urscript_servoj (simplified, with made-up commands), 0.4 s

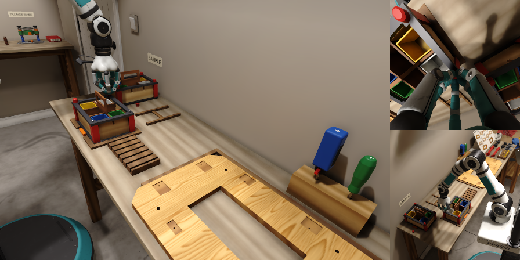R joints 10 31 118 0 31 0, 508 -81 112, 1 0 -100, 98 -18 1, 7, tips 0 -11 147, 11 -4 147, 7 10 147, -6 9 147, -11 -4 147. Torso joints 799. Base. Camera 20 -942 484, 68 53 -51, 64 -77 7
servoj([0.1804, 0.5368, 2.0629, -0.0020, 0.5372, -0.0021])
rq_move(244)
set_thumb([0.000, -0.011, 0.147])
set_index([0.011, -0.004, 0.147])
set_middle([0.007, 0.010, 0.147])
set_ring([-0.006, 0.009, 0.147])
set_little([-0.011, -0.004, 0.147])
set_torso([0.799])
set_base([0.000, 0.000, 0.0000])

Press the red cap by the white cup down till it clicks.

servoj([0.1812, 0.5559, 2.0623, 0.0019, 0.5223, -0.0067])
rq_move(241)
set_thumb([0.000, -0.014, 0.146])
set_index([0.012, -0.004, 0.146])
set_middle([0.007, 0.011, 0.146])
set_ring([-0.009, 0.011, 0.146])
set_little([-0.012, -0.004, 0.146])
set_torso([0.797])
set_base([0.000, 0.000, 0.0001])
